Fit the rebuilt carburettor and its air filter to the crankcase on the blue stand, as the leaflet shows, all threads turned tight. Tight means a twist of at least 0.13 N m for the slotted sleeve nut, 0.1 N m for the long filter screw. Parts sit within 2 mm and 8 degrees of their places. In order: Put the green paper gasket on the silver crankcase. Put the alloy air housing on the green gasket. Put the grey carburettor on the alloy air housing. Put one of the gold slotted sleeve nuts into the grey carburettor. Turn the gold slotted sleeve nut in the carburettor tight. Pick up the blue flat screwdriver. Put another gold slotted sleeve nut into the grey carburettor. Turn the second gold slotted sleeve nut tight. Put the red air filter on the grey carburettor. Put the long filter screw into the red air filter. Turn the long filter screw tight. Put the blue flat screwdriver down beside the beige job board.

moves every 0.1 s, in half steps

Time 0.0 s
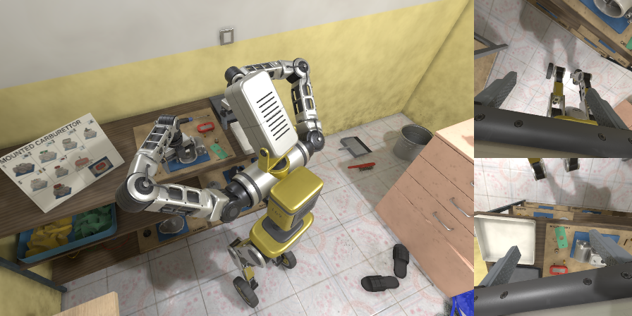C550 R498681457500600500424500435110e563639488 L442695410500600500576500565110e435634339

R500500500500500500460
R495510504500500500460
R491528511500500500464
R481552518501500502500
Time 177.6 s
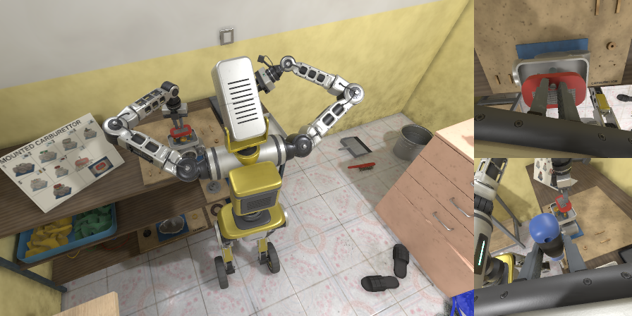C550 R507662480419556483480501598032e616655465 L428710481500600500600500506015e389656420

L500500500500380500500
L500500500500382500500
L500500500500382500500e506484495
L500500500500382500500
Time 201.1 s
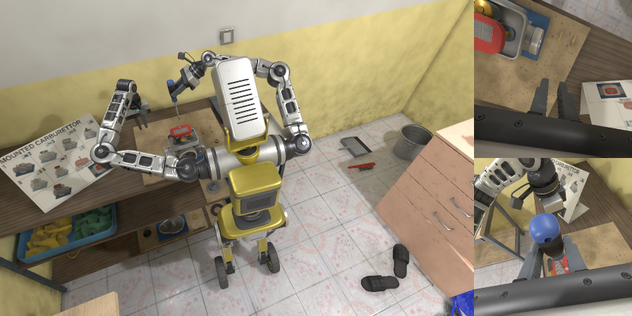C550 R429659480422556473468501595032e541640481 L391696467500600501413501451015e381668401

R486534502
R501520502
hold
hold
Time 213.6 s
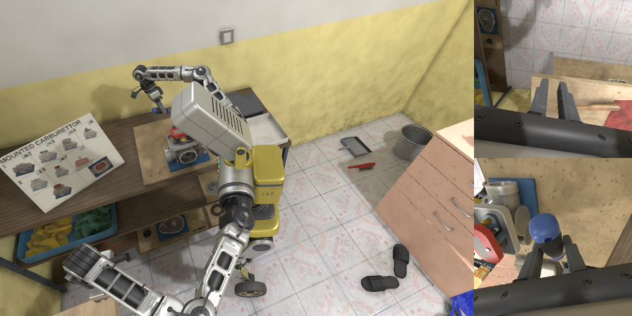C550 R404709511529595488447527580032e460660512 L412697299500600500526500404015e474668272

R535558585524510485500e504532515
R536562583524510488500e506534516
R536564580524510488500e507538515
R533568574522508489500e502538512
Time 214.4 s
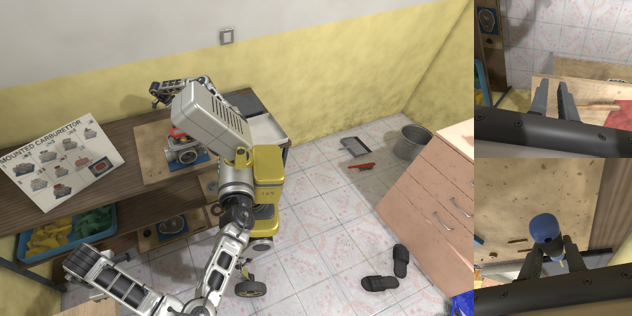C550 R419742544547587514463505593032e460676516 L412696299500600500526500404015e474668272

R509580516510504497500
R502560506
R501540502
R499520498
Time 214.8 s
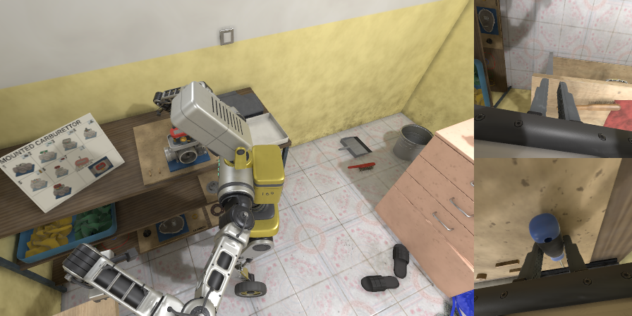C550 R420755547549586517465502594032e457683515 L412696299500600500526500404015e474668272

hold
hold
hold
R499502498500500500514
hold
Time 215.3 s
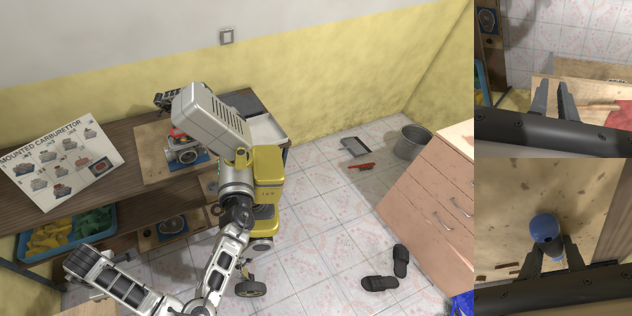C550 R420756547549586517465501594032e456683515 L412696299500600500526500404015e474668272

hold
hold
R500488500
R501470502
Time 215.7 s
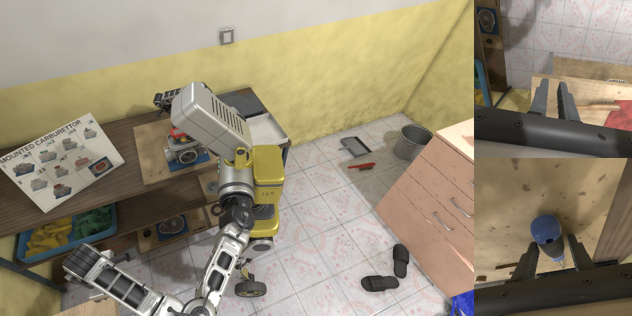C550 R420756547549586517465501594046e457683515 L412696299500600500526500404015e474668272

R500446500
R500424500
R500422500
R500438500499500498500
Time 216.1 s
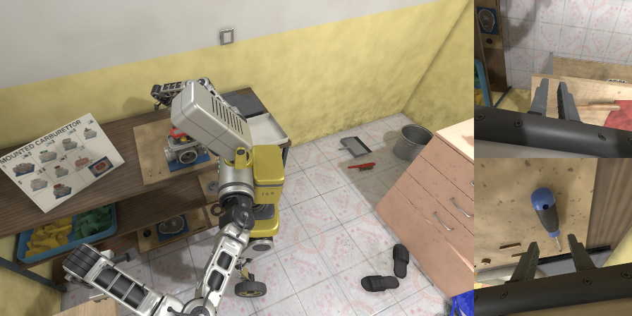C550 R420741547548586517465501594046e460677517 L412696299500600500526500404015e474668272

R500462500
hold
hold
R502500499
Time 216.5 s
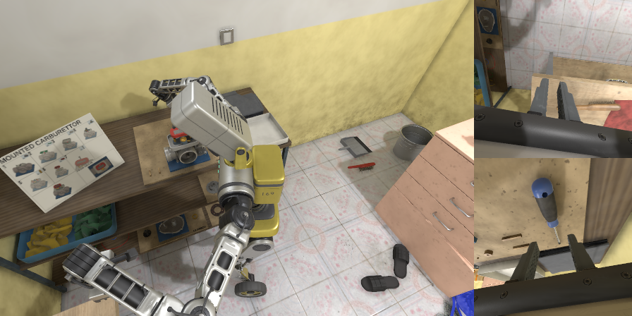C550 R420736547549586517465502593046e461676517 L412696299500600500526500404015e474668272

hold
R500500500
hold
hold
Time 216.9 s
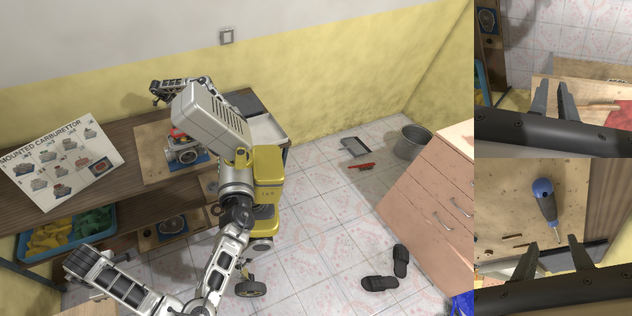C550 R420736547549586517465502594046e461675517 L412696299500600500526500404015e474668272

hold
hold
hold
hold
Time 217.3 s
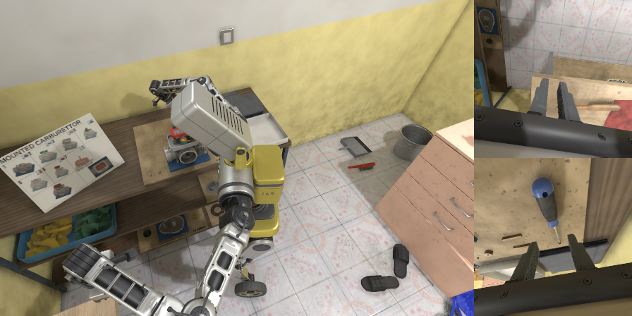C550 R420736547549586517465502593046e461676517 L412696299500600500526500404015e474668272

done
